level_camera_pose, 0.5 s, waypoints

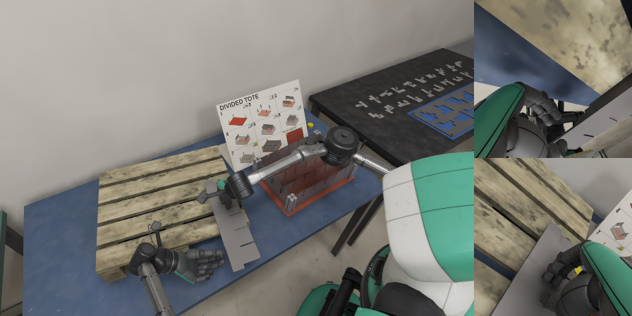R -41 730 488, 3 100 -6, -35 7 93, 12, tips 15 34 124, 24 61 125, 6 61 125, -10 40 66, -21 39 60. L -57 747 314, 98 0 18, 0 -100 1, 27, tips 15 -26 124, 24 -68 125, 6 -68 125, -10 -40 66, -22 -39 60. Base. Camera 858, 0 72 69, 100 1 0
R490682372503600494465507593012t500500500i500500500m500500500r500500500l500500500 L486687328598500518500400501027t500500500i500500500m500500500r500500500l500500500 B500500500

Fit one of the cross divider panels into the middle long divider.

R493683364504600493463508593017t499495501i500499500 L486687328598500518500400501026t500499500l500499500
